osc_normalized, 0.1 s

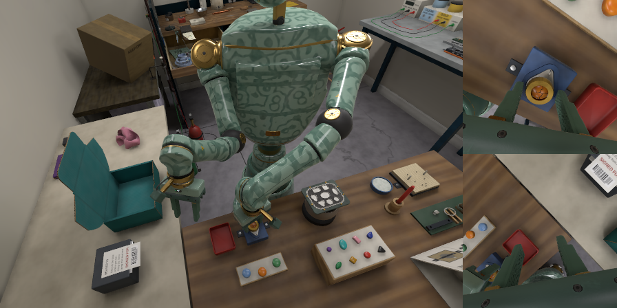R 537 -264 189, 33 -4 -94, -17 -99 -2, 50. L 492 -76 48, -2 0 -100, 63 -78 -1, 49. Base. Camera 815 -60 769, -66 -12 -74, -9 99 -8

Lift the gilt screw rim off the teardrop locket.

[0.000, 0.000, 0.000, 0.000, 0.000, 0.000, 0.10, 0.000, 0.000, 0.000, 0.000, 0.000, 0.030, 0.50, 0.000, 0.000, 0.000]
